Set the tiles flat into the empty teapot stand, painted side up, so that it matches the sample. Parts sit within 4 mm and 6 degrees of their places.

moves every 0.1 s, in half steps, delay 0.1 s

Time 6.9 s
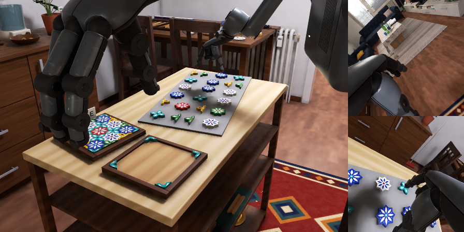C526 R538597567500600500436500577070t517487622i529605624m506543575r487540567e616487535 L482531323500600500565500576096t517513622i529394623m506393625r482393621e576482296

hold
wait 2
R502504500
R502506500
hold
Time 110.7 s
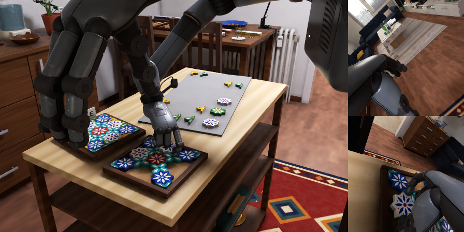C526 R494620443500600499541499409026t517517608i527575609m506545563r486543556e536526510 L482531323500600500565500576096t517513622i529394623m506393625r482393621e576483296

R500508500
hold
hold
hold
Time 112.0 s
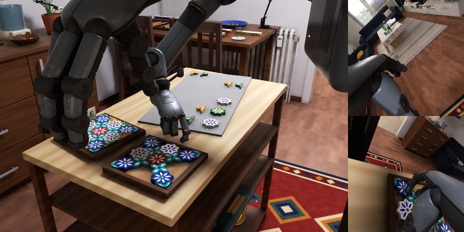C526 R502613453500600500541500409037t517510613i527583615m506544569r487542561e543518520 L482531323500600500565500576096t517513622i529394623m506393625r482393621e576483296

R573502591498502500500m500500505
R577504594m500500504r500499503
R575504593500502498500
R568514582r500500501
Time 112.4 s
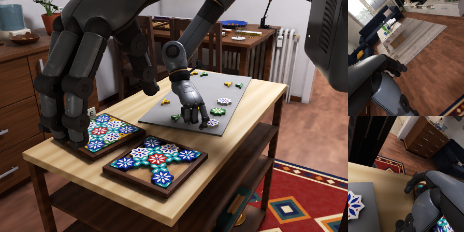C526 R516613470499600499540499408037t517510614i527583615m506544574r487540566e556514531 L482531324500600500565500576096t517513622i529394623m506393625r482393621e575483296

R556524569
R543528553
R529524538500500500500
R517518524
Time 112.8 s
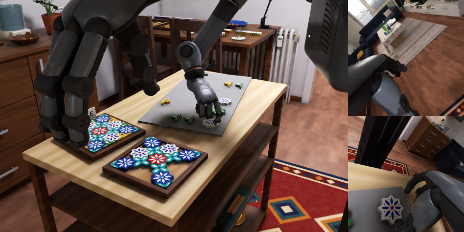C526 R527618485499600499539499408037t517510614i527583615m506544575r487540567e570513538 L482531324500600500565500576096t517513622i529394623m506393625r482393621e575483296

R510514511
R503508504
hold
R500502500
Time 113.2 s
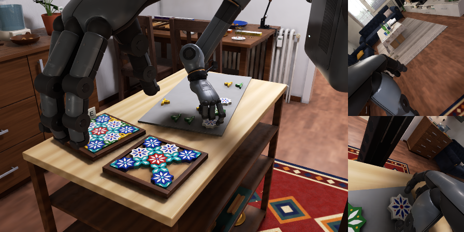C526 R528620486499600499539499408037t517510614i527583615m506544575r487540567e570514538 L482531323500600500565500576096t517513622i529394623m506393625r482393621e576483296

hold
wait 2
R500516500t501505494i500495494
R500528500
R500522500t500504495i500495495
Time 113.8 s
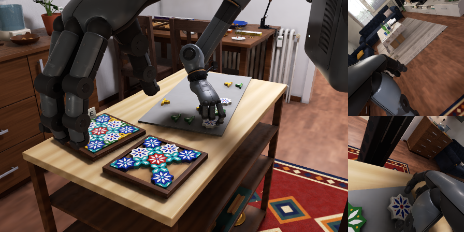C526 R528621486499600499539499408034t517512613i527581614m506544575r487540567e570514538 L482531323500600500565500576096t517513622i529394623m506393625r482393621e576483296

Rt500504498i500496498
Rt500504499i500496499
Rt500505500i500495500
Rt500501500i500499500
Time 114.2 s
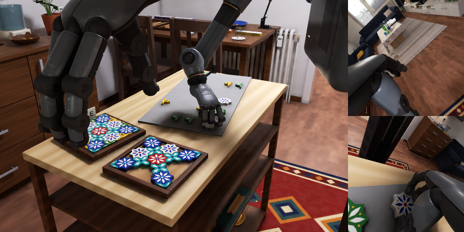C526 R528623486499600499539499408026t517517608i527575609m506544575r487540567e569516538 L482531323500600500565500576096t517513622i529394623m506393625r482393621e576483296

R500500500t500503499i500497499m500500499r500500499
R500492498t500505498i499495498m500500497r500500497
R497480494t500506499
R492472483t501507499i500493498m500500497r500500497
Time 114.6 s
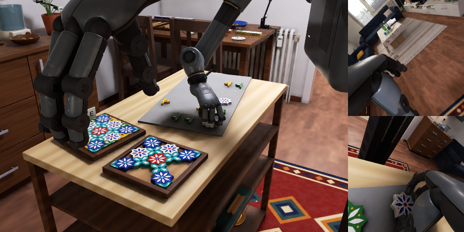C526 R528621486499600499539499408026t517517608i527575609m506544572r487540564e570514538 L482531324500600500565500576096t517513622i529394623m506393625r482393621e576483296

R485468466m500500497r500500497
R476468443m500500497r500500497
R467472422m500500497r500500497e457488482
R459486403e435498468
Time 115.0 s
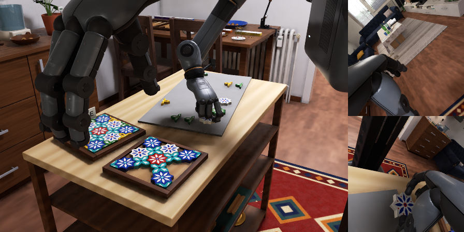C526 R524614474499600499539499408026t517517608i527575609m506544569r487540560e564512536 L482531324500600500565500576096t517513622i529394623m506393625r482393621e575483296

R453498389m500500497r500501497
R450502384
R450500384m500500497
R450502384498498502500m500500497r500501499
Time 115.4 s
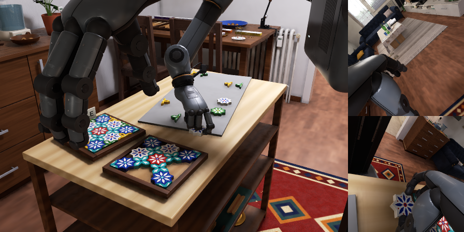C526 R513613450500600499539499408026t517517608i527575609m506544565r487541558e547517524 L482531323500600500565500576096t517513622i529394623m506393625r482393621e576483296

R452502385
R458504397
R464506414 L500502500
R473514437
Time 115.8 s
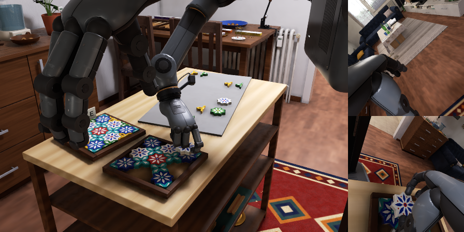C526 R505614430500600499540499408026t517517608i527575609m506544563r487542557e537520512 L482531323500600500565500576096t517513622i529394623m506393625r482393621e576483296

R480518454
R488518473
R494512487
hold
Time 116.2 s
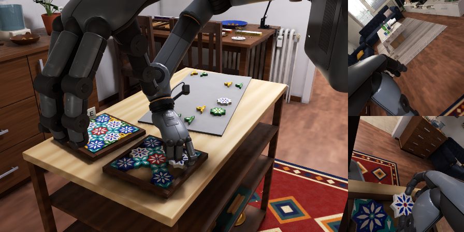C526 R501617421500600498540498408026t517517608i527575609m506544563r487542557e532525503 L482531323500600500565500576096t517513622i529394623m506393625r482393621e575483296

R500504498
hold
R500502500
hold
R502506500502498500500
R504512497
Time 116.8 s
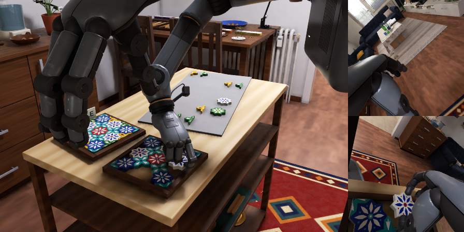C526 R501617420500600498540498408026t517517608i527575609m506544563r487542557e532525503 L482531323500600500565500576096t517513622i529394623m506393625r482393621e575483296

R502516498
R500514500
R494510503
R487504508
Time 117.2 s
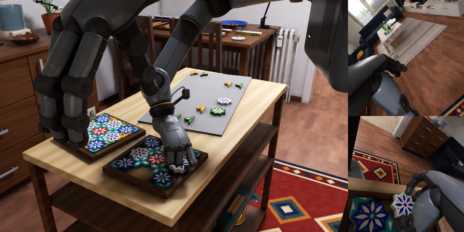C526 R502620420500600499541499409026t517517608i527575609m506544563r487542557e531527501 L482531323500600500565500576096t517513622i529394623m506393625r482393621e575483296

R485502510
R487502510
R491504507
hold
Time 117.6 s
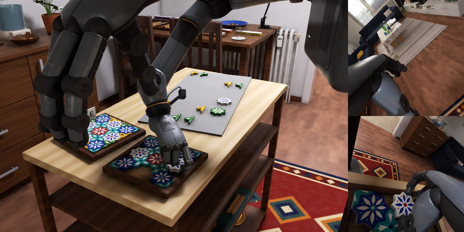C526 R499620422500600499541499409026t517517608i527575609m506544563r487542557e531528501 L482531323500600500565500576096t517513622i529394623m506393625r482393621e575483296

R498506500
R498506500
R500506500
hold
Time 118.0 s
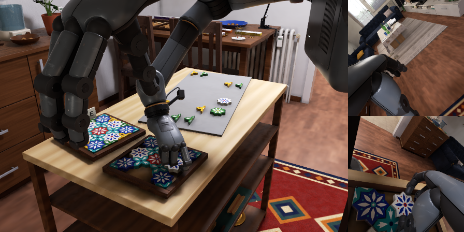C526 R498621422500600499541499409026t517517608i527575609m506544563r487542557e531528501 L482531323500600500565500576096t517513622i529394623m506393625r482393621e575483296

hold
R500500502t501505499i499495499
R500498502t501502500i500498500
R500488502t500499500i500501500
R501478504t500498500i500502500
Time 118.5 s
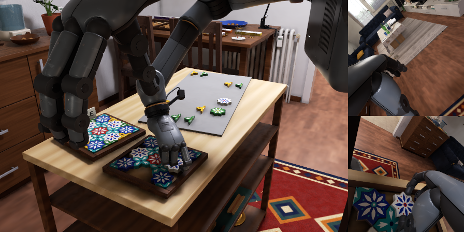C526 R498620423500600499541499409026t517517608i527575609m506544563r487542557e531527501 L482531323500600500565500576096t517513622i529394623m506393625r482393621e575483296

R508472515t500497500i500503500
R516472532t500493506i501507506m500499505r500499504
R524480555500498500500m500500506r500499505
R532492574t500496504m500501507r500499505
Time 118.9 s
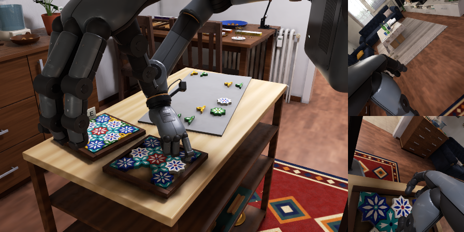C526 R500615426499600499541499409031t517514610i527579611m506544564r487542558e533523506 L482531323500600500565500576096t517513622i529394623m506393625r482393621e575483296

R543500593500498498500m500500506r500499505
R548502604m500500505r500499504e556470571
R549502608500498498500r500500503
R549502608500496498500m500500502r500500502
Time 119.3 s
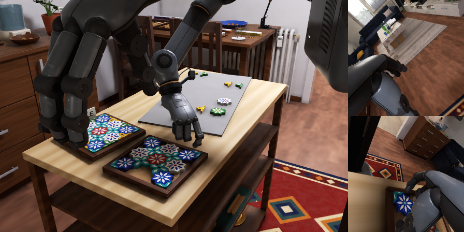C526 R508613445499600499542499409037t517510614i527583615m506544573r487540565e543518520 L482531324500600500565500576096t517513622i529394623m506393625r482393621e575483296

R549502608
R549502610
R549502610502498500500
R551504608502496498500
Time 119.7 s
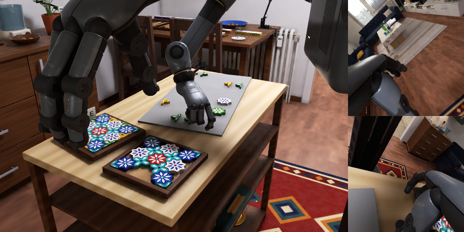C526 R520613472499600499544499410037t517510614i527583615m506544575r487540567e563513535 L482531324500600500565500576096t517513622i529394623m506393625r482393621e575484296

R549502608500496498500
R547502609e566472523
R547502611
R549504610502498500500
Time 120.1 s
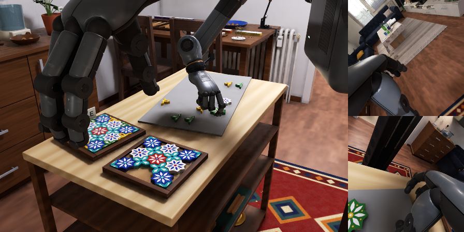C526 R530613495499600499545499411037t517510614i527583615m506544575r487540567e577508540 L482531324500600500565500576096t517513622i529394623m506393625r482393621e575483296

R549504610
R549504606500496498500
R543514595
R535524582
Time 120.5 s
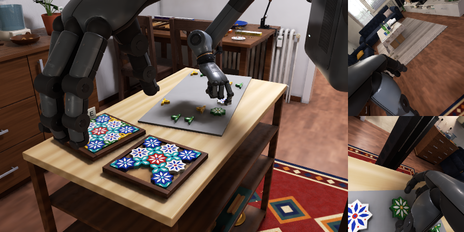C526 R541614519499600499547499412037t517510614i527583615m506544575r487540567e587506542 L482531324500600500565500576096t517513622i529394623m506393625r482393621e575483296

R527528563
R520524544502498500500
R511518525
R506514513
